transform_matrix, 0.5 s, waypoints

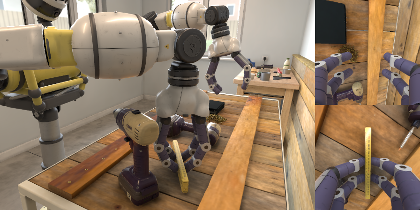R 852 -312 938, 0 1 -100, 92 39 0, 10, tips 29 -16 234, 29 19 234, -29 18 234, -29 -18 233. L 977 197 1075, 29 -4 -96, 95 -13 29, 99, tips 29 62 234, 29 -62 234, -29 -62 235, -29 62 235. Camera 977 -872 1289, -32 90 -30, 94 33 1
right matrix: -0.393 0.920 -0.003 0.852 0.920 0.393 0.006 -0.312 0.007 0.000 -1.000 0.938; gripper: 0.010; thumb: 0.029 -0.016 0.234; index: 0.029 0.019 0.234; middle: -0.029 0.018 0.234; ring: -0.029 -0.018 0.233
left matrix: 0.139 0.948 0.287 0.977 0.990 -0.133 -0.040 0.197 0.001 0.290 -0.957 1.075; gripper: 0.099; thumb: 0.029 0.062 0.234; index: 0.029 -0.062 0.234; middle: -0.029 -0.062 0.235; ring: -0.029 0.062 0.235

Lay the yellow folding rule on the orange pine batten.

right matrix: -0.222 0.975 0.010 0.921 0.975 0.222 0.007 -0.298 0.004 0.012 -1.000 0.998; gripper: 0.000; thumb: 0.029 0.009 0.221; index: 0.029 -0.018 0.215; middle: -0.029 -0.018 0.215; ring: -0.029 0.017 0.216
left matrix: 0.139 0.948 0.288 0.976 0.990 -0.133 -0.040 0.197 0.000 0.291 -0.957 1.076; thumb: 0.029 0.063 0.234; index: 0.029 -0.062 0.235; middle: -0.029 -0.063 0.235; ring: -0.029 0.063 0.235
